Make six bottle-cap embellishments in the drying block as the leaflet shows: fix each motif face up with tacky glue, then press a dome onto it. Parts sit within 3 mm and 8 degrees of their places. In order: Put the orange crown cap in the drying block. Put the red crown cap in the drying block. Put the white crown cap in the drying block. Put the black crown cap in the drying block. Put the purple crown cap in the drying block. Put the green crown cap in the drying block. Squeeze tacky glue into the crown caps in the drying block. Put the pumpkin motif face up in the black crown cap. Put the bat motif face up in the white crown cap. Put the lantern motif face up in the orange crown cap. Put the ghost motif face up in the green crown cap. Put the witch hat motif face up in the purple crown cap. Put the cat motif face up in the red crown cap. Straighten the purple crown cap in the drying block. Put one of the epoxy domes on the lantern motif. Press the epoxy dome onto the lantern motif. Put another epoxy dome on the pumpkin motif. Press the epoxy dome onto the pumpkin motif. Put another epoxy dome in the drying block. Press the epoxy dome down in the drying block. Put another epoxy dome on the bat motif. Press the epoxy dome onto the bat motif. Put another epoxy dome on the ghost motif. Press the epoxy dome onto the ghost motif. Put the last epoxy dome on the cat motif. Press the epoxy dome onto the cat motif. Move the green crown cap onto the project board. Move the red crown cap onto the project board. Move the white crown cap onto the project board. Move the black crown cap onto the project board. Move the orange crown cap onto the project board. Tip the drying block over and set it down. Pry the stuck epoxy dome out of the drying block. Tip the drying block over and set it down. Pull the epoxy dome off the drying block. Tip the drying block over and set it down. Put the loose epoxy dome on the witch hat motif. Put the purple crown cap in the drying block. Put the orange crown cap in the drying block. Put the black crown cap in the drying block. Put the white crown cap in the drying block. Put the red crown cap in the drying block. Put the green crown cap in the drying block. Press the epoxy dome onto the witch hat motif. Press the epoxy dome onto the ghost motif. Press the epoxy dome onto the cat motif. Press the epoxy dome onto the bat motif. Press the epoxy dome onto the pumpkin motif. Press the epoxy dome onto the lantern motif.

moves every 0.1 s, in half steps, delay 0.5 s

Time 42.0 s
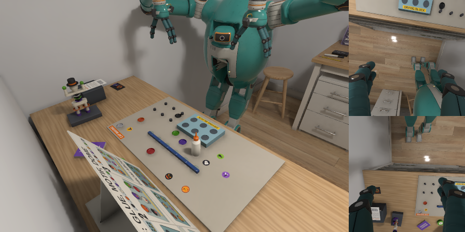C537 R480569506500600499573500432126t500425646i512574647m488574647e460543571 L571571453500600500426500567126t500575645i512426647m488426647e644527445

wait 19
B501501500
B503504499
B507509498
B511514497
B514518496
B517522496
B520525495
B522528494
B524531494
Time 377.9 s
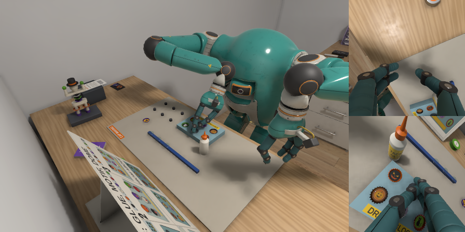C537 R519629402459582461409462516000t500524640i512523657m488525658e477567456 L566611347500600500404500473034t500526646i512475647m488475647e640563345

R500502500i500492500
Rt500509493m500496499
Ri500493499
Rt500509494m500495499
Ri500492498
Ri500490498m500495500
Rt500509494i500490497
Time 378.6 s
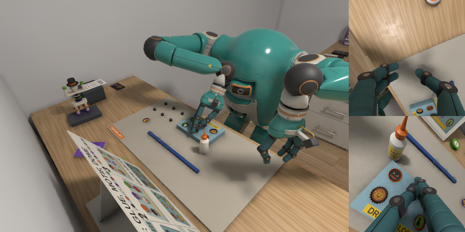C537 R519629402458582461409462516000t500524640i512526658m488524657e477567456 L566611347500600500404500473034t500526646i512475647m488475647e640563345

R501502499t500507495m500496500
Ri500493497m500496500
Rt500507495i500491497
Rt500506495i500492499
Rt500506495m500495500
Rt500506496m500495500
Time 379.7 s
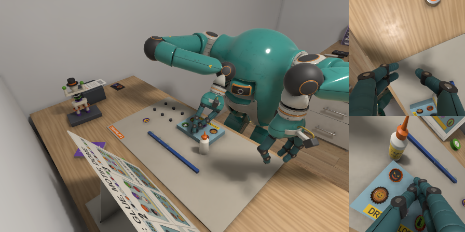C537 R519629402458582461409462516000t500524640i512523656m488526658e477567456 L566611347500600500404500473034t500526646i512475647m488475647e640563345

Rt500506495m500495499
Rt500504496m500494499
R503500500t500505495i500491499
R506500500t500506495
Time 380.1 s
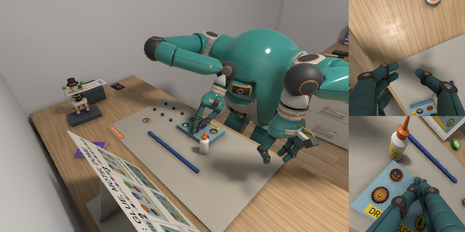C537 R519629402458582461409462516000t500525641i512524657m488526657e477567455 L566611347500600500404500473034t500526646i512475647m488475647e640563345

Rm500494500
hold
Ri500491498
Rm500496500
Ri500492499
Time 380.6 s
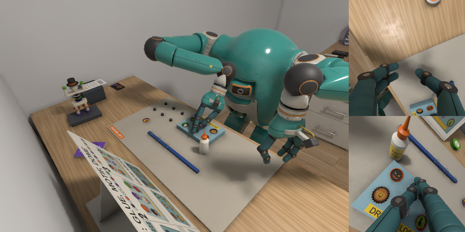C537 R520629402458582461409462516000t500524640i512524658m488525657e478567455 L566611347500600500404500473034t500526646i512475647m488475647e640563345

R501502499t500507494i500491499
R503502500t500506494
R503502500i500492500m500495500
Rt500507493m500495500
Rt500510490m500495500
Rt500512490i500495500m500493499
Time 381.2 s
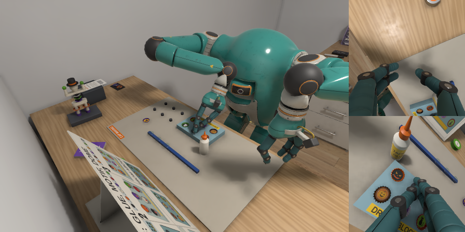C537 R520629402458582461409462516000t500524640i512523657m488525658e478567455 L566611347500600500404500473034t500526646i512475647m488475647e640563345

Rt500510492m500492499
R501502499m500493499
R504500498t500509493m500496500
Rt500512490i500494499
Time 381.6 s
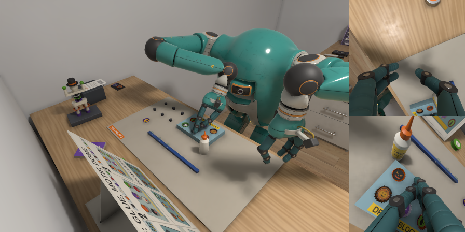C537 R521629402458582461409462516000t500523640i512524658m488526658e478567454 L566611347500600500404500473034t500526646i512475647m488475647e640563345

Rt500511493i500494498m500496499
Rt500509495i500494498m500494499
Rt500510493i500493498m500494498
R500502500t500508494i500495497m500495499
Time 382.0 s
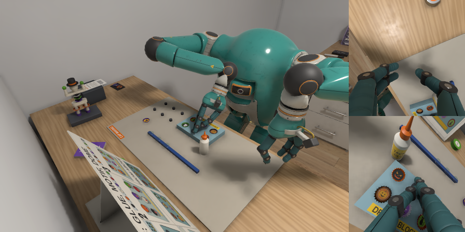C537 R521629402458582461409461516000t500523640i512525658m488525658e478567454 L566611347500600500404500473034t500526646i512475647m488475647e640563345

Rt500511491i500495498
Rt500508493i500494499m500493500
R503502500t500508493m500493499
Rt500509491i500494500m500494499
